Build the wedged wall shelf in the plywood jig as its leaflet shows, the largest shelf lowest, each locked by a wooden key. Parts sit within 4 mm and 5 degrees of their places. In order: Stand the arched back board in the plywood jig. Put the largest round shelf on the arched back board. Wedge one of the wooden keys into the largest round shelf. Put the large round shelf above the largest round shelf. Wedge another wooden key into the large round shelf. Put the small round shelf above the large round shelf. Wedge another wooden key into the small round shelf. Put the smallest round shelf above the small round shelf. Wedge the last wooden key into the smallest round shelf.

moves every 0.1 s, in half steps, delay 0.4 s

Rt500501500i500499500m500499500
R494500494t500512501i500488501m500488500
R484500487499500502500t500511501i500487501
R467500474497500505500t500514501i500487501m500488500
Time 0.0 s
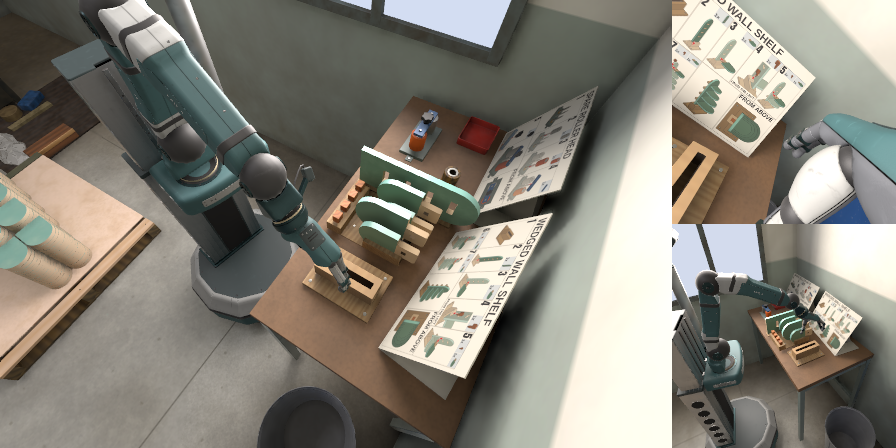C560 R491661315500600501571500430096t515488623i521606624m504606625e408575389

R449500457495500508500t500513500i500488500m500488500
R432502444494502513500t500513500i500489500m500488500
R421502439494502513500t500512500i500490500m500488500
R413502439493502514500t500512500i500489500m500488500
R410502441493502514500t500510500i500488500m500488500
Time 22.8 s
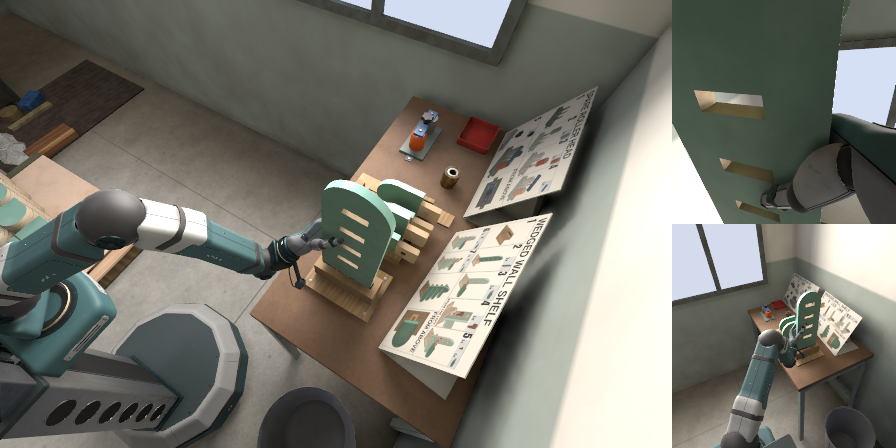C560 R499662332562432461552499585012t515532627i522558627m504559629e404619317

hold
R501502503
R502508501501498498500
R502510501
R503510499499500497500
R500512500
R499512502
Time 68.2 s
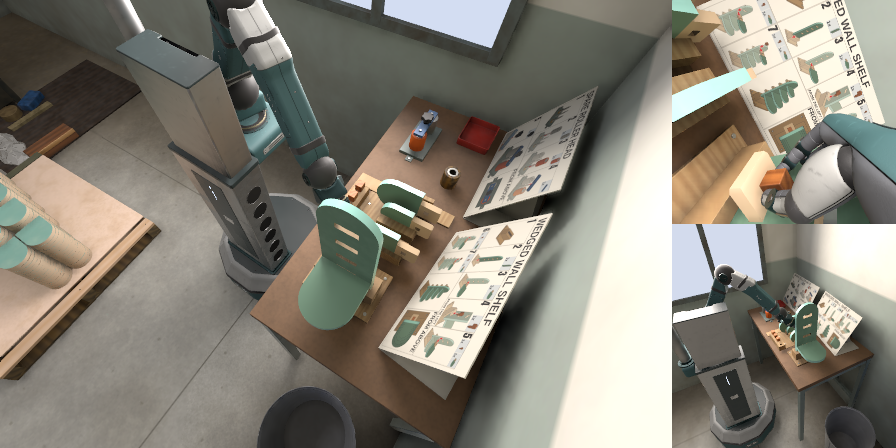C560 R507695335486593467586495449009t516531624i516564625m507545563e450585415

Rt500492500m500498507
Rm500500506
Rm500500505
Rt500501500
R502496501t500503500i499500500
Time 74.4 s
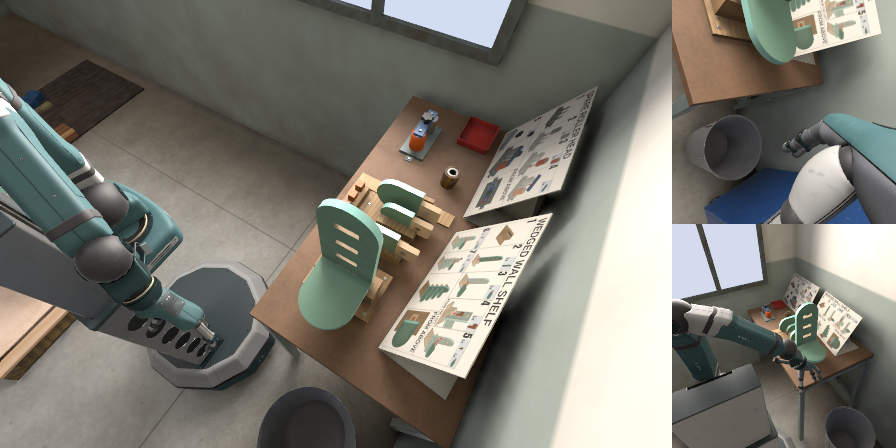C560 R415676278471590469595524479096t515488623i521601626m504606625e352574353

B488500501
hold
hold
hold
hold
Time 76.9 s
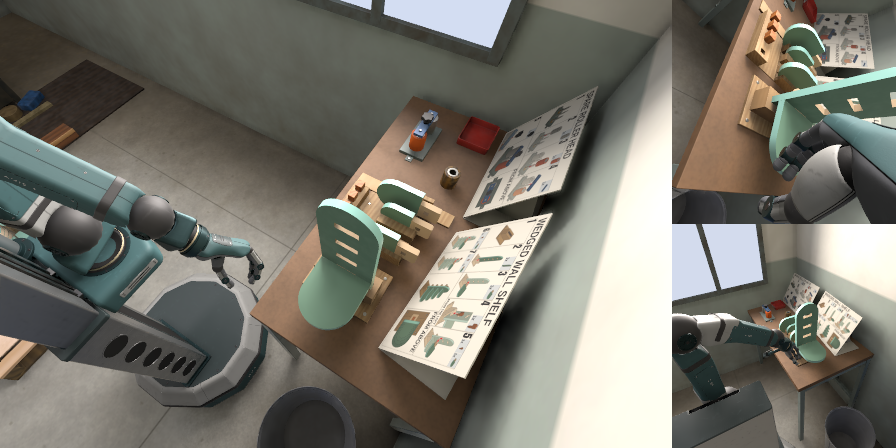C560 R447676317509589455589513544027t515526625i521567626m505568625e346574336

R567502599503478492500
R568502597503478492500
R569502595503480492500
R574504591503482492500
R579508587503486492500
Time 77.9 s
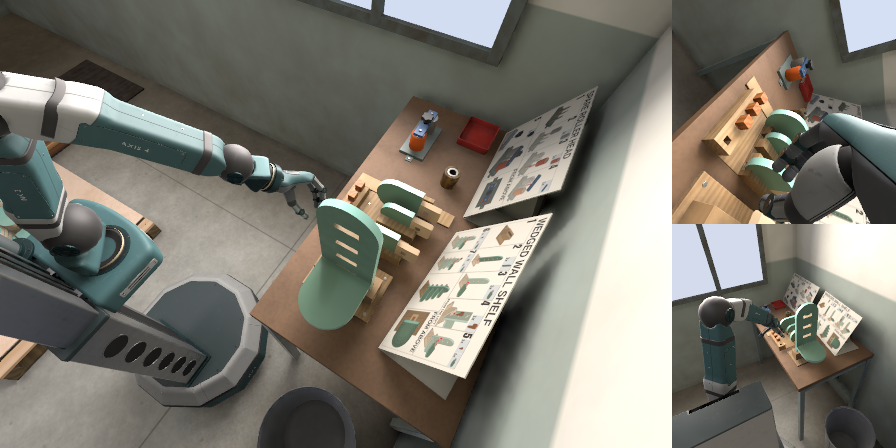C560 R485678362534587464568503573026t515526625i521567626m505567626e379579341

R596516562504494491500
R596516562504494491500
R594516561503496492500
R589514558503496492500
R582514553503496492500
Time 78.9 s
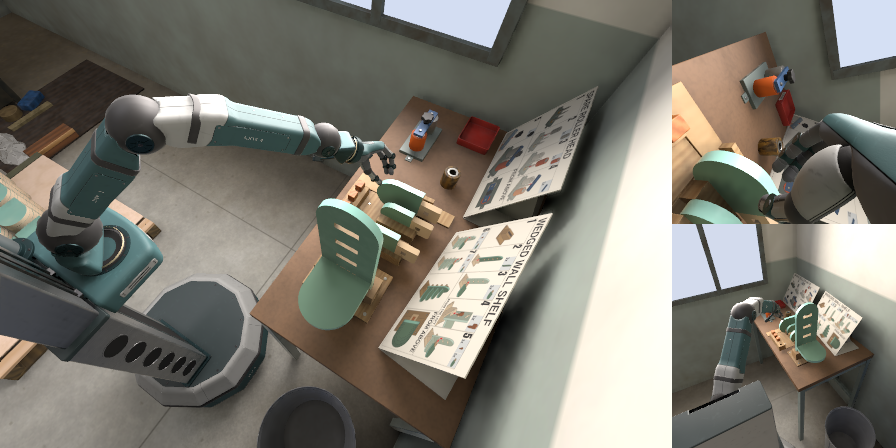C560 R531685392546584471561494579026t515526625i521567626m505567626e415607356

hold
R506510499
R512520496
R522536488497502501500
R528546483
R532556480498502499500
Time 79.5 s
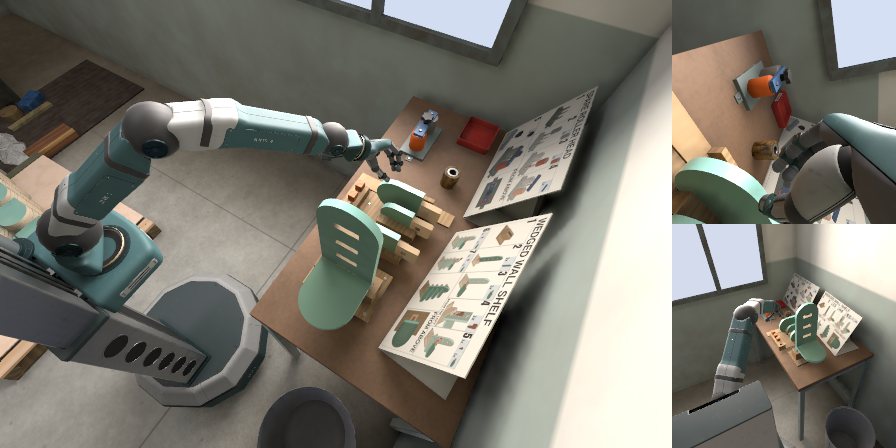C560 R534685393548583472560492580026t515526625i521567626m505567626e416609357

R535556480498502499500
R531550482498502499500
R524542485
R518532488499502497500
R513522492
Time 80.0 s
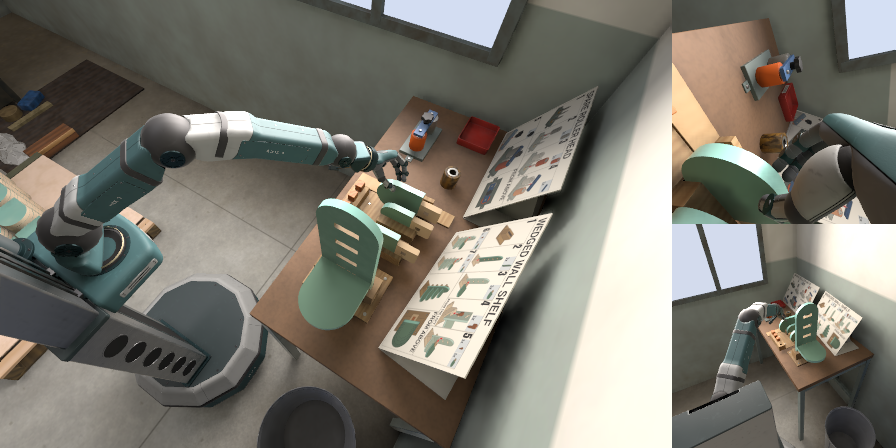C560 R540696390548582470561493579026t515526625i521567626m505567626e423620357

R506512494
hold
hold
hold
Rt501509500i500494500m500493500
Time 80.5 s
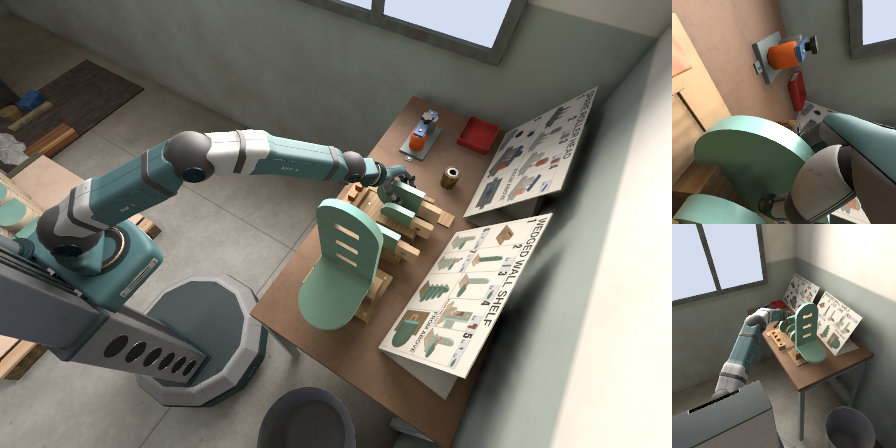C560 R546705386548582468562494578026t515526625i521567626m505567626e427627356

Rt501513500i500490500m500491500
Ri500490500
Rt500511499i500492499m499491498
Rt501517496i499489498m499488496
Rt501524493
Rt502530490i499490498
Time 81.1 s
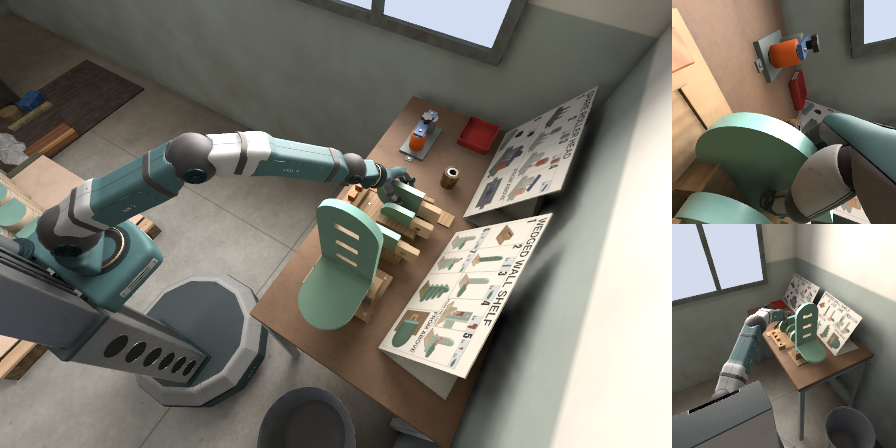C560 R546705386548582468562493578017t516531625i521563626m505563626e427627356

Rt502532489i499486496
Rt502532488
hold
hold
R503486499
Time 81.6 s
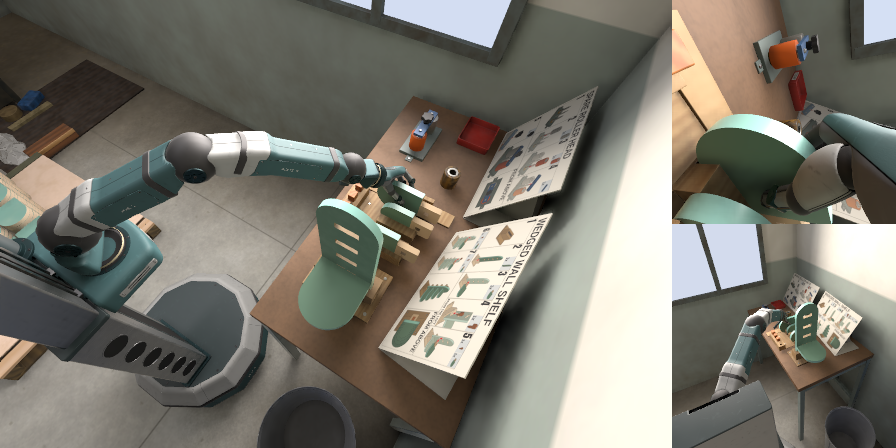C560 R545705386548582468562494578013t515533626i521560627m502562628e427627356

R503470499
R502448501500500500500
R497430501
R492412505
R486404507500498500500
R473408511493492500500
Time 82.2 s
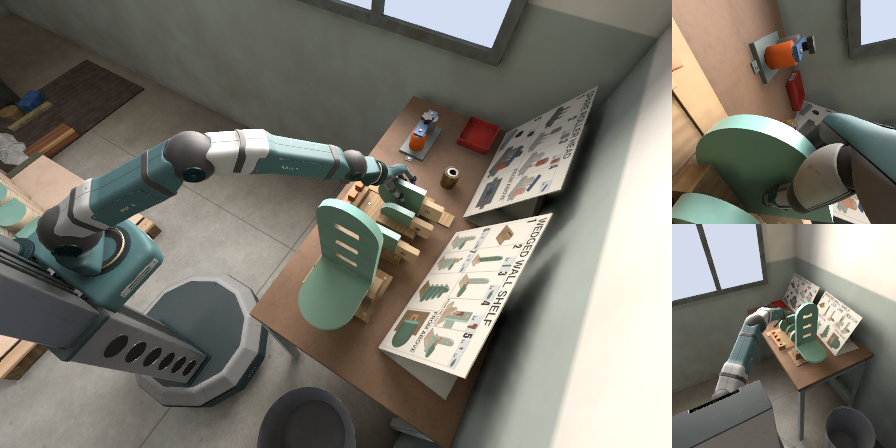C560 R546700387548582468562494578013t514534626i521560628m502563628e426624356

R465424513484484502500
R459450516479478503500
R456474517475476502500
R456490517473474504500
R457492515473472504500
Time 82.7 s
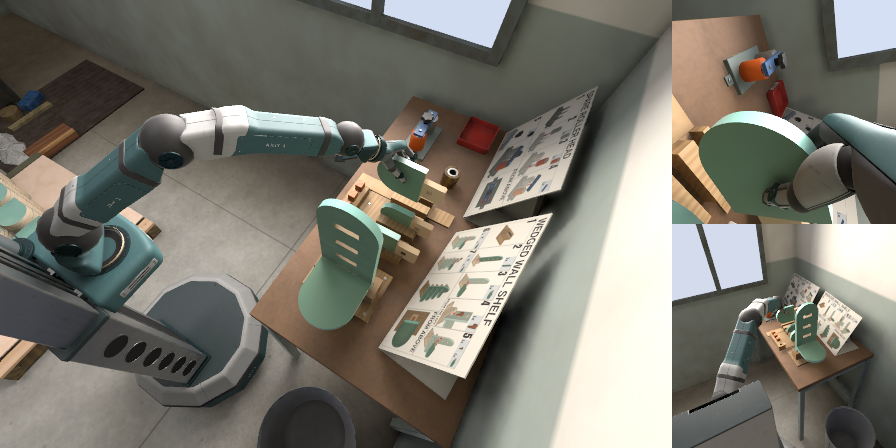C560 R541678389550580467558498582012t515534626i521561628m502563628e419612356

R457492515473472504500
R455490514475472502500
R455492514475470502500t497507497
R457492515475470502500t498511495
R457492515476470504500t498514493
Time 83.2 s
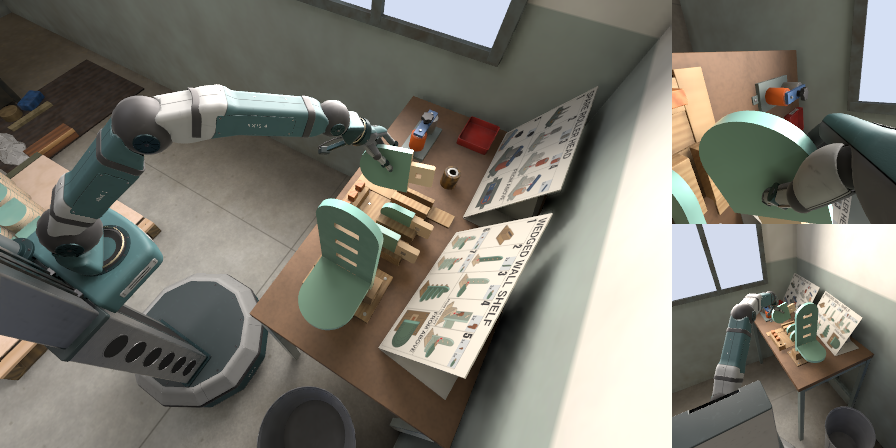C560 R530674393557573462536520591012t515534626i521561628m502563628e412604357

R456492512476470504500t499521492
R455490511477470502500t500529489
R456492509477470502500t502536486
R455494504478470500500
R452494497477468499500
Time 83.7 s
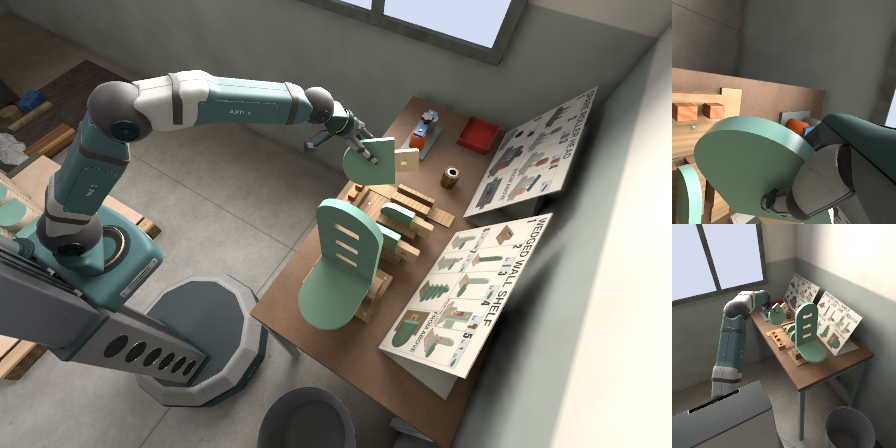C560 R519672397566566463511541591013t514530625i521557627m502559627e406598358

R449496491478468497500
R447498482479468496500t497508499
R445502471479470491500t498512498
R442504460480470490500t498516497
R440504453480470490500t501526493
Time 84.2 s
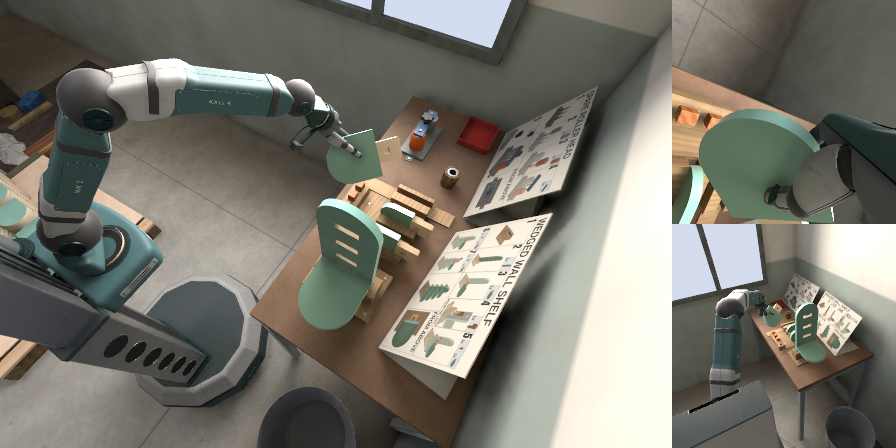C560 R507670398576558470486559580012t514535625i521562628m502563628e398591357

R439504451479470489500t503534488
R439506451479470489500t503533489
R438506448479472489500
R440506446479472489500
R440506446477472487500
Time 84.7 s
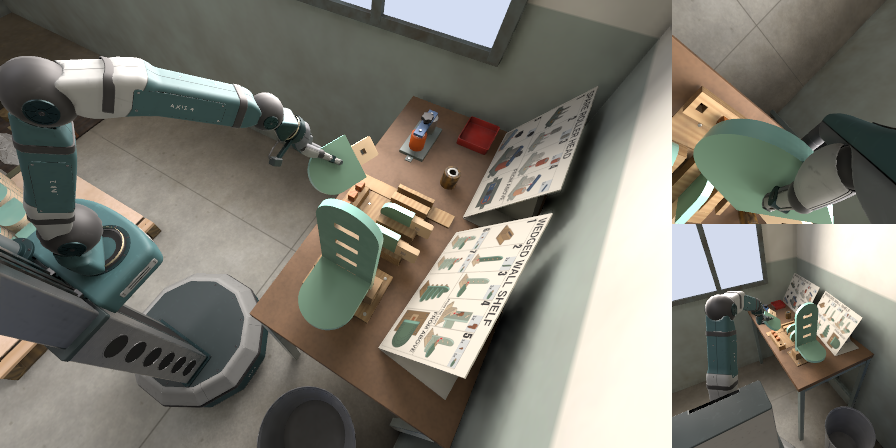C560 R492671389587546484473574562013t512532627i521558627m502561627e384582350

R440506446477472487500
R440506449476474489500
R452504457481480492500
R467502469487486494500
R487502484
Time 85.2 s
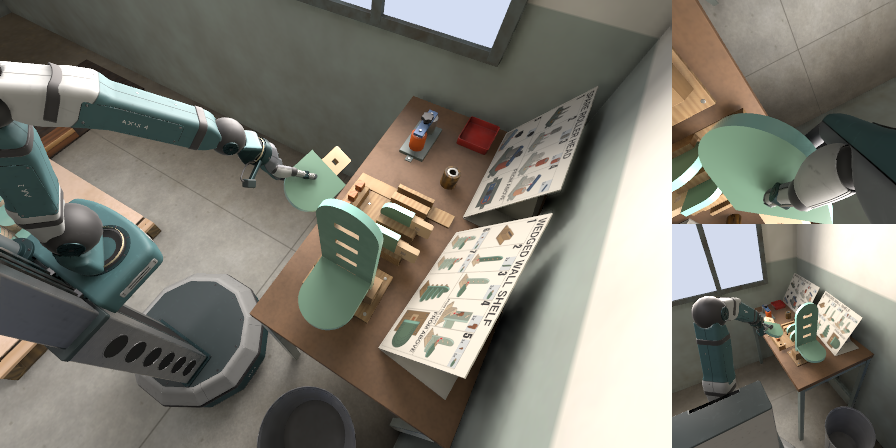C560 R476672376594533500469587538012t513535626i521561628m502563628e369576342

R497500493
hold
R501498498500500500500
B499500500
B492500500
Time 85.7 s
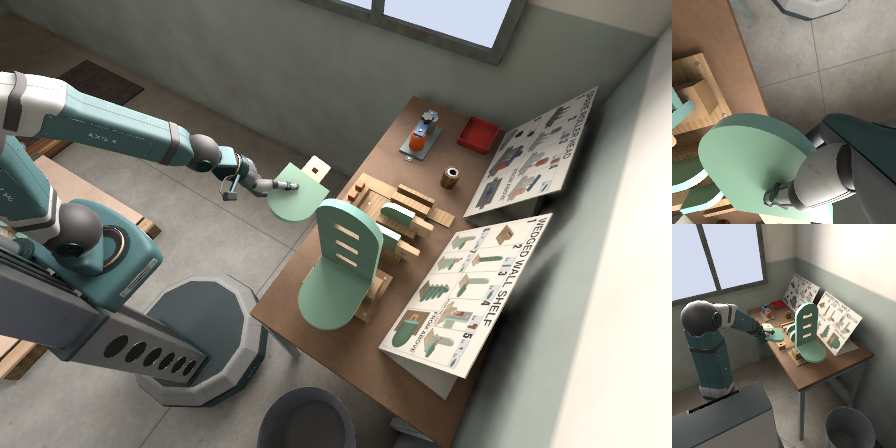C560 R468673370595529508470592525012t513535626i521561628m502563628e362575339

B478500500
B462500500
B450500500
B443500500
B440500501
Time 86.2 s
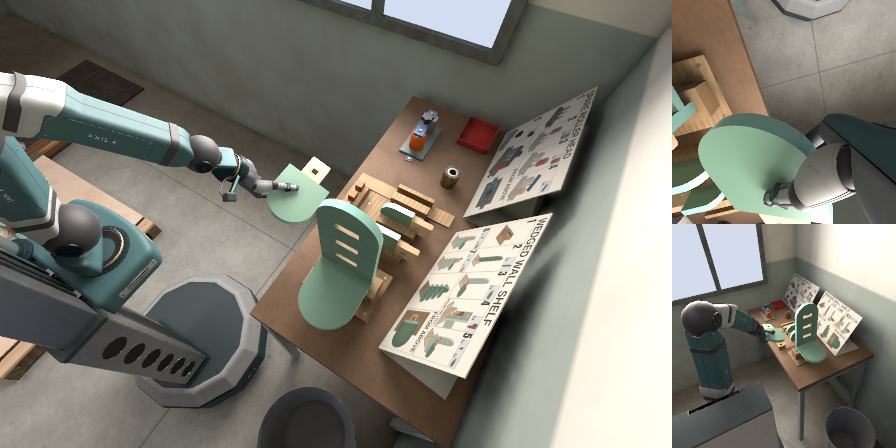C560 R467673368595530507469592525012t513535626i521561628m502563628e360575336

B443500501
B451500501
B463500500
B478500500
hold
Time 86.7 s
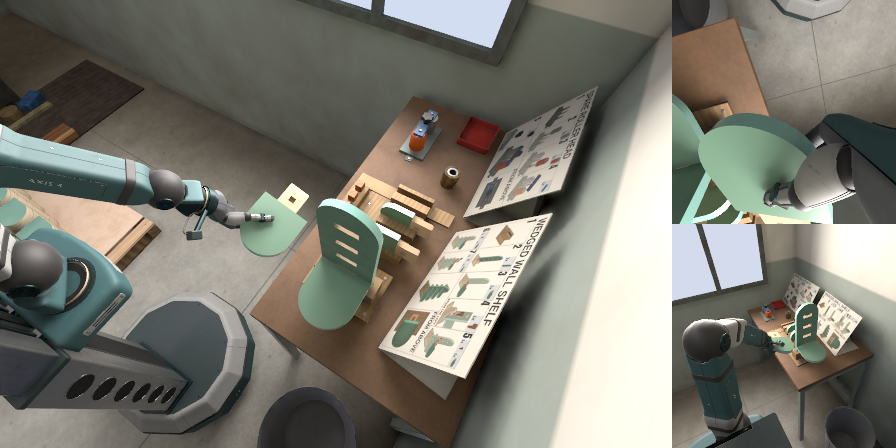C560 R453673345595529508470592525012t513535626i521561628m502563628e349575317

hold
hold
hold
hold
hold
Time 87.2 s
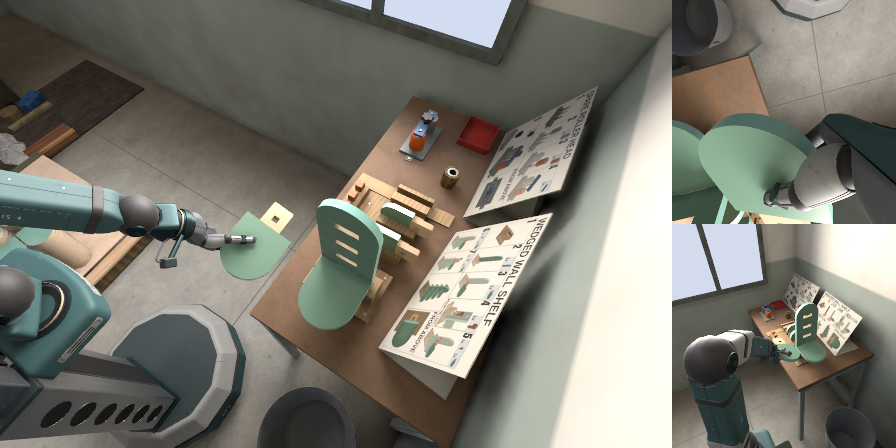C560 R446673334595529508470592525012t513535626i521561628m502563628e340575303

R507502490499500494500
R513508477498500489500
R524516456495498482500
R535522439490498475500
R542524427488500471500
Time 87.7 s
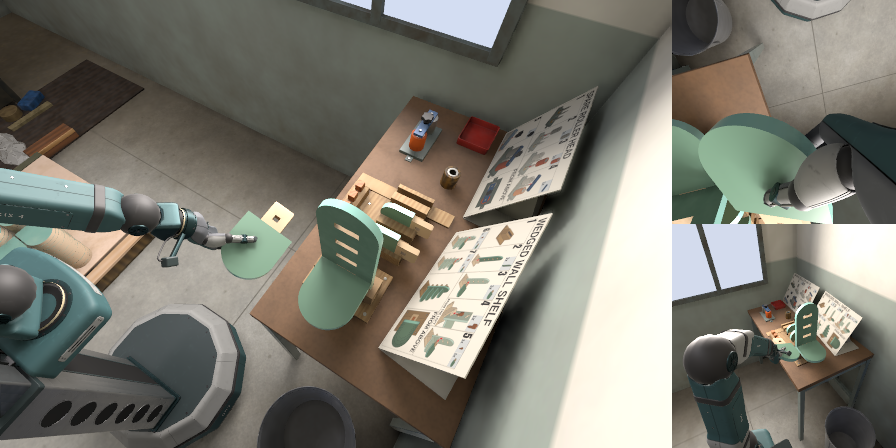C560 R447673333596528508471592525012t513535626i521561628m502563628e341575303

R550526423486502470500
R559524428488504475500
R564524434489508483500
R570522443494510491500
R572520449498510496500
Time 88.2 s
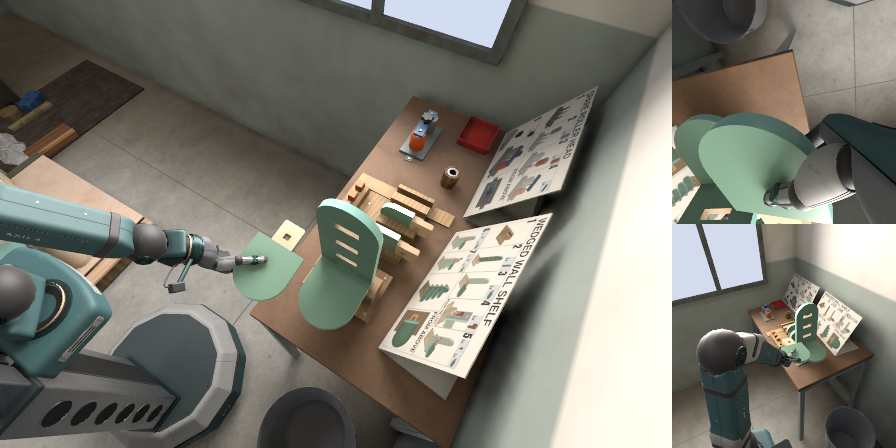C560 R456677319599508507491598516012t513535626i521561628m502563628e351577303

R569516457498510499500
R559512464500508500500
R541508481
R524502496
R511498505
